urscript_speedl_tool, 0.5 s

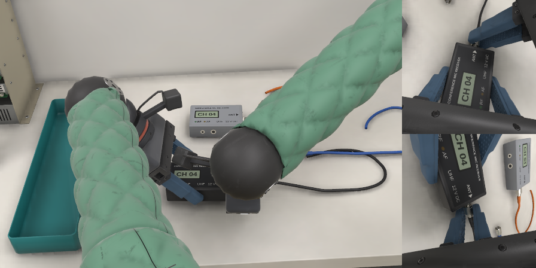R 43 575 554, 1 78 62, 2 -62 78, 14. L -29 579 562, 67 74 -2, -3 0 -100, 65. Camera 598, -2 65 76, 100 3 0

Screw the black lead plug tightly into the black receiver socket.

speedl(in_tool([0.002, 0.007, 0.003, 1.45, 0.00, 0.00]), a=5) # right
rq_move(255) # right
speedl(in_tool([-0.001, 0.002, -0.001, 0.00, 0.00, 0.00]), a=5) # left
rq_move(125) # left
